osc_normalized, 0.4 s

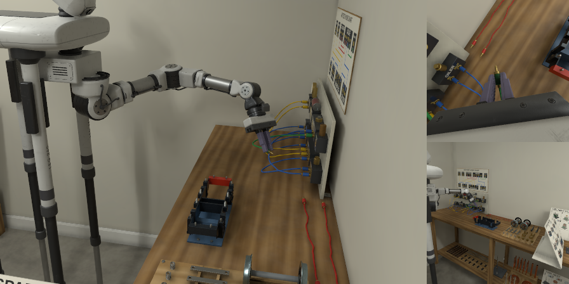R 881 47 164, 38 -42 -82, -74 -67 0, 12. Base. Camera 892 -1310 717, -14 92 -37, 98 17 4

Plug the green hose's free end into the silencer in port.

[0.233, 0.065, 0.134, -0.004, -0.011, 0.604, 1.00, 0.000, 0.000, 0.000]
